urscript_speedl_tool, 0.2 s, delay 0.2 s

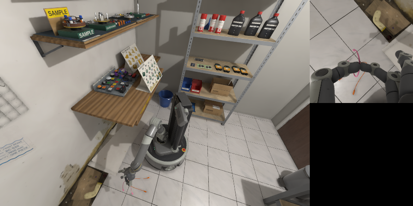R -217 1362 393, -40 90 -14, -51 -9 86, 0, tips 0 -15 158, 30 95 176, 0 5 161, -30 103 174. Base. Camera 1689, 3 67 75, 100 -5 0

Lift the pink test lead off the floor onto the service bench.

speedl(in_tool([0.000, 0.000, 0.000, 0.00, 0.00, 0.00]), a=5)
rq_move(255)
set_thumb([0.000, 0.000, 0.000])
set_index([0.000, 0.000, 0.000])
set_middle([0.000, 0.000, 0.000])
set_ring([0.000, 0.000, 0.000])
set_base([0.000, 0.000, 0.00])
